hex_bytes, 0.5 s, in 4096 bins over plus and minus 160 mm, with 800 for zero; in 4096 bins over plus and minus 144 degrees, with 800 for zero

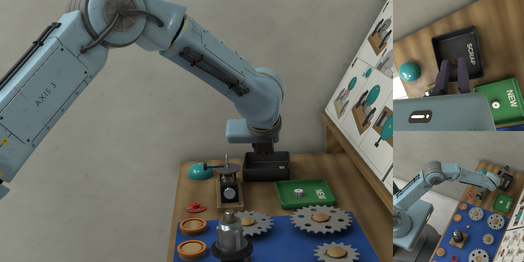R 122 380 1073, 12 77 63, 98 0 -20, 17. Camera 440, -2 29 96, 100 8 0

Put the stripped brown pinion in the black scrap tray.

71583E9C3800800800FFF
